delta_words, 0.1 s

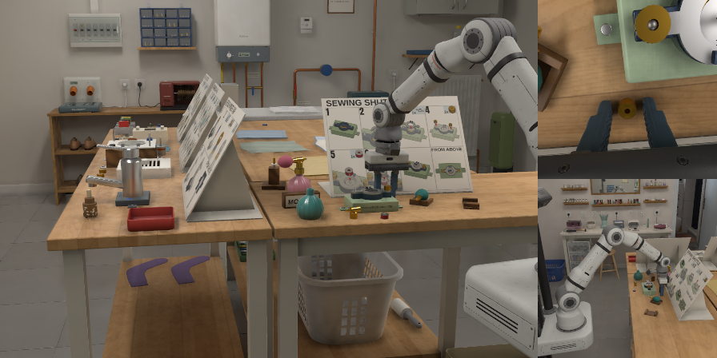R 320 444 1749, 0 100 0, -99 0 -13, 32. Base. Camera 460, 0 22 98, 100 0 0

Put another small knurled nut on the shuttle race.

R up 1 tipaway 0 close 32
